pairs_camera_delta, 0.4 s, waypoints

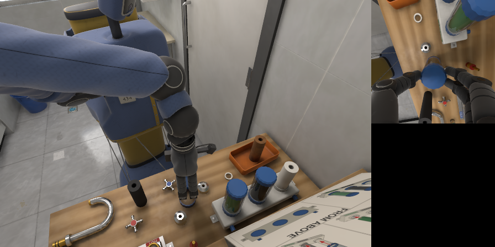R 1 177 627, 4 70 71, 12 71 -70, 53, tips 0 -38 177, 15 37 178, -15 36 178. Base. Camera 1530, -4 -70 -71

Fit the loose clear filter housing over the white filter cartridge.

position x=+3 y=-38 z=-30 grip=-19 thumb thumb_x=+0 thumb_y=+31 thumb_z=-10 index index_x=+0 index_y=-24 index_z=-6 middle middle_x=+0 middle_y=-23 middle_z=-6 | base forward=+0 left=+0 turn_left=+0.0
